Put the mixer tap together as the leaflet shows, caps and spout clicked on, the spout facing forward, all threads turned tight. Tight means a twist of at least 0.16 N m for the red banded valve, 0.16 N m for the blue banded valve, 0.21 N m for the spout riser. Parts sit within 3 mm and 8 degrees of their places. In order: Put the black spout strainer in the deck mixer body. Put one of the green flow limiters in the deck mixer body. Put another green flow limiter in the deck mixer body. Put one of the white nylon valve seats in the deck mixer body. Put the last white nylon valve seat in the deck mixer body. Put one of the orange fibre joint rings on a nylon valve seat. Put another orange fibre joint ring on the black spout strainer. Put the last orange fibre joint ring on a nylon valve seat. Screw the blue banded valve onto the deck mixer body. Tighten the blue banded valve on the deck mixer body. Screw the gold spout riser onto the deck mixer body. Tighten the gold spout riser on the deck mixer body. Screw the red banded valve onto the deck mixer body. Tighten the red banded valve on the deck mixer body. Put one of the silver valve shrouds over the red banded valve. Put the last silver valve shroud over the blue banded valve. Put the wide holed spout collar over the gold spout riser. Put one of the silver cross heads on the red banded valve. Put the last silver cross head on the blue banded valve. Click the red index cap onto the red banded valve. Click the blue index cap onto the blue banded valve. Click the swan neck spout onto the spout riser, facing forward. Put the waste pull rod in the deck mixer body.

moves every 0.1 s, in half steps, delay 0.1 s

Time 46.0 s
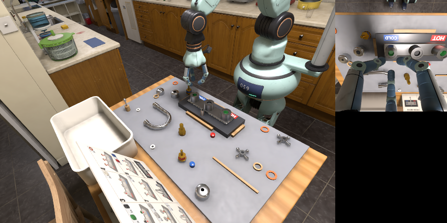C542 R514612424500600500517500401029t500477647i519511647m480512647e574492450

hold
hold
hold
Rt500492503i507504503m493504503
Rt500473505i524514505m476514505
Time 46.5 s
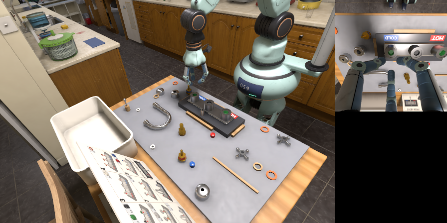C542 R514612424500600500517500401033t500475648i521512648m479512648e574492450

Rt500454502i540523502m460523502
Rt500454498i542524497m458524497
Rt500470495i530517494m471517494
Rt500484495
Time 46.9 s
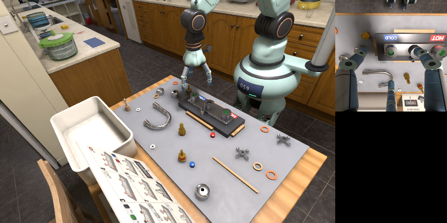C542 R514612424500600500517500401136t500424649i565538649m435538649e574492450

hold
Rt500496499
Rt500500501m499500500
Rt500501500
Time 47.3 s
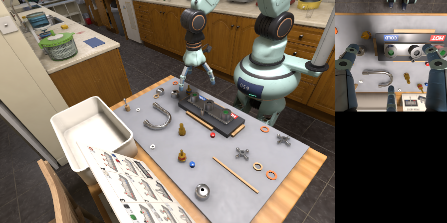C542 R514612424500600500517500401142t500417646i571541646m429541646e574492450

R494500500t500513500i490494500m510494500
R486498500i489494500m511494500
R476500500t500511500i490494500m510494500
R470506499t500507500i490495500m510494500
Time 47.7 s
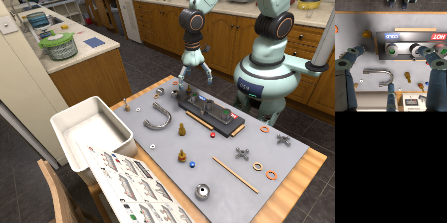C542 R511611424500600500517500401123t500430647i560535647m440535647e572493450

R464510499t500506500i490494500m510494500
R460514499t500505500i490494500m510494500
R456516499t500506500i490494500m510494500
R452518499t500507500i490494500m510494500
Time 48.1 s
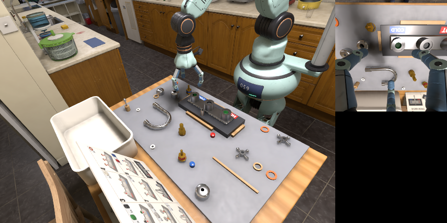C542 R503614424500600500517500401099t500438647i548528647m452528647e565497448

R450518497t500508500i490494500m510494500
R448520499t500509500i490494495m510494495
R446522499t500509500i490494491m510494491
R446522499t500509500i489494487m511494487
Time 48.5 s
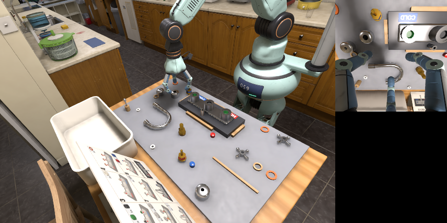C542 R491619424501600500517500401071t500449647i534520642m466520642e556503446

R448522499t500511496i490494491m510495491
R446522499t500512492i490495495m510495495
R444524499t500511488i493496498m507496498
R446524499t500512490
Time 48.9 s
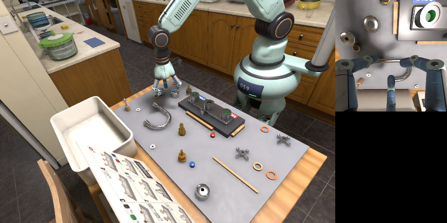C542 R477624424501600500517500401041t500465637i522513633m478513633e547512445

R448522497t500510494
R446522497t500507498m501499500
R446522499t500505499
R446524499t500494502i498499499m502499499
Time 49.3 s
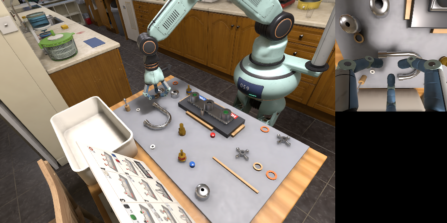C542 R465629424501600500517500401033t500474633i521512632m479512633e538521444

R446524499t500498501i495497498m505497498
R448524499t500503499i500500501m500500501
R450524499i501501501m499501501
R452524499t500504499
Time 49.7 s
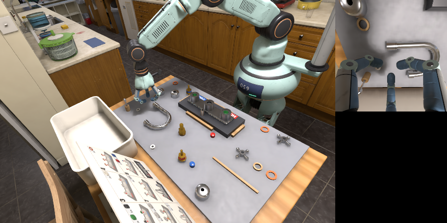C542 R455634424501600500517500401030t500475633i519511632m481511633e530533444

R456524499
R460524499m499500500
R464524499
R470522499
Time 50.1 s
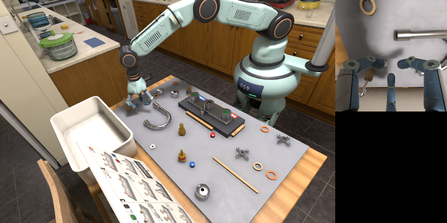C542 R445640424501600500517500401031t500476633i520512633m480512633e525546444

R474522498
R480522498
R486520500
R490518500
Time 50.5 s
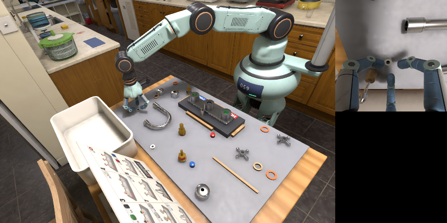C542 R442644423500600500517500401031t500476633i520512633m480512633e522555444

R496514500
R498506500
hold
R500500500502500500500
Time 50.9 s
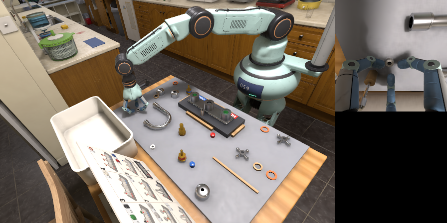C542 R441646424500600500517500401031t500476633i520512633m480512633e521557444

hold
hold
R502502502
R502504504500502500500
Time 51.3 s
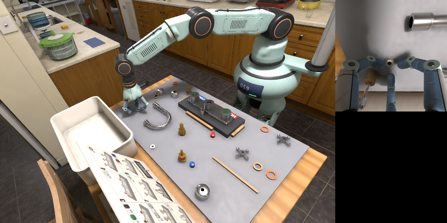C542 R441646424500600501516501401031t500476633i520512633m480512633e521557444

R502506508
R500508506498502500500
R500508502
R500508500
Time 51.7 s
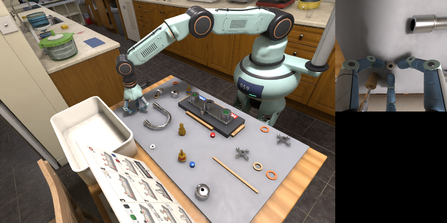C542 R441647425500600500515500401031t500476633i520512633m480512633e521557444

R500506500
R500506500
R500508500
R500508500
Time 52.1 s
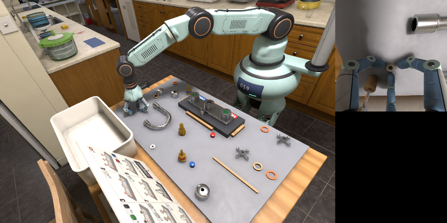C542 R441649425500600500515500401031t500476633i520512633m480512633e521558444

R500504500
R500500500
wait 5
Rt500505500i496497500m504498500
hold
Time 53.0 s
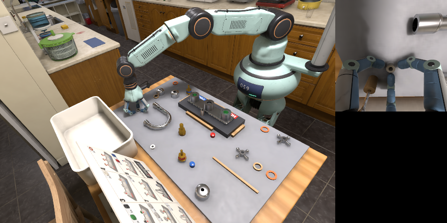C542 R441649425500600500515500401029t500477633i519511633m480511633e521558444

Rt500505500i496497500m505498500
Rt500504500i496497500m505497500
R500502500i496498500m504497500
Rt500504500i495498500m504497500
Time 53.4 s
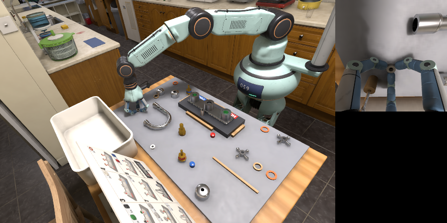C542 R441649425500600500515500401018t500483633i515508633m486508633e521558444

Rt500500499i498499499m502499499
Rt500501498i496498497m504498497
hold
Ri497498498
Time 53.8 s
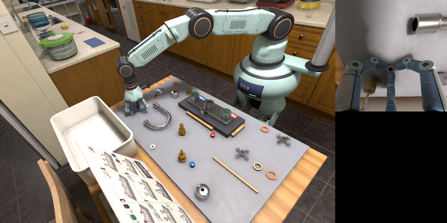C542 R441649425500600500515500401016t500483632i513507632m486507632e521558444

hold
hold
R508490500
R518478500
R536472501
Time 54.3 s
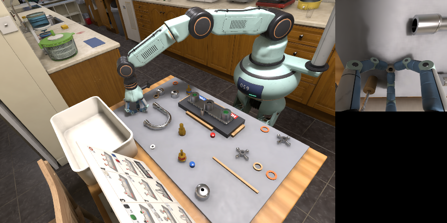C542 R442648425500600500515500401016t500483632i514507632m487507632e522554444

R554472501
R572470499
R586468499
R596466502502498498500
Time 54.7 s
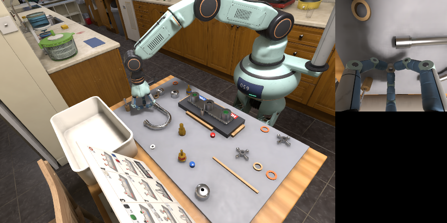C542 R456642424499600500515500401016t500483632i514507632m487507632e531533444

R600466502
R602468500
R602468500
R604468500
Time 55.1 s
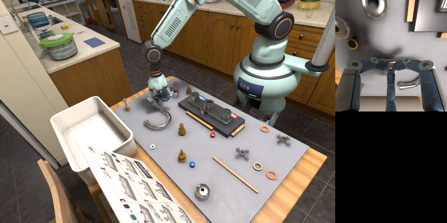C542 R478634424499600500516500401016t500483632i514507632m487507632e544514444

R602468500500498498500
R596472500
R590478500
R578486501
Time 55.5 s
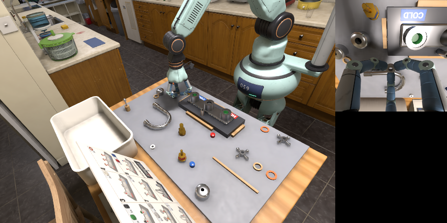C542 R500628424499600500517500401016t500483632i514507632m487507632e559502445

R564496499
R548508499
R530516501
R514512500
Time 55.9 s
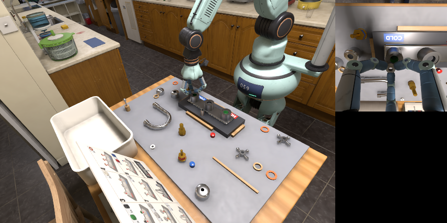C542 R514629424500600500517500401016t500483632i514507632m487507632e564498445

hold
hold
hold
R500502500
R500506498
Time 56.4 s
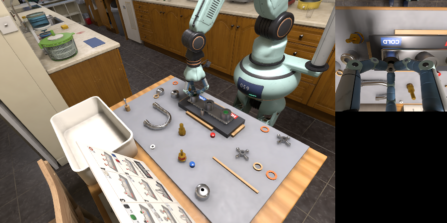C542 R514630424500600500517500401016t500483632i514507632m487507632e564499445

R500508498
R500508498i498498498m503498498
R500508500
R500506500
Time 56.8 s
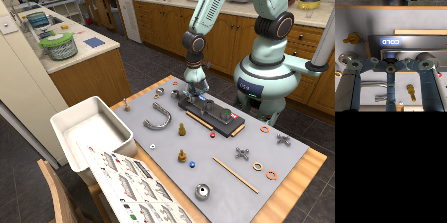C542 R514631423500600500517500401016t500483632i514507632m486507632e562499444

R500504500
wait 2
Ri498499499m502499499
Rt500501500i499499500m501500500
Rt500499500i501501500m499501500
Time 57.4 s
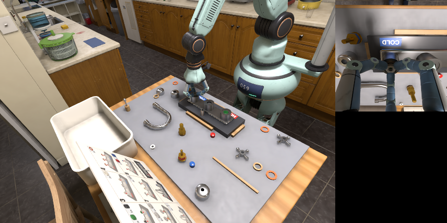C542 R514632423500600500517500401016t500483632i514507632m486507632e562500444

Rt500496500i503502500m497502500
Rt500496500i503502500m497502500
hold
hold
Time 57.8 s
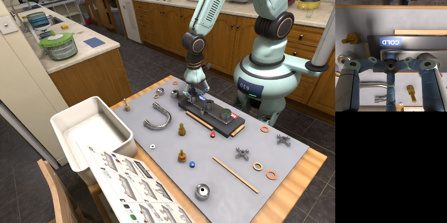C542 R514632423500600500517500401022t500479632i516508632m484509632e562500444

Rt500499500i501501500m499501500
Rt500499500
Ri501500500m499500500
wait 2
R500496500
R500484500
R500474500t500501500i501501500m499501500
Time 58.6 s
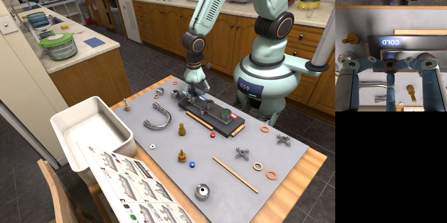C542 R514629423500600500517500401025t500478632i518509632m483509632e563499445

R500480500t500501501i501502501m499501501
Rt500500501m499501501
hold
Rm500501500
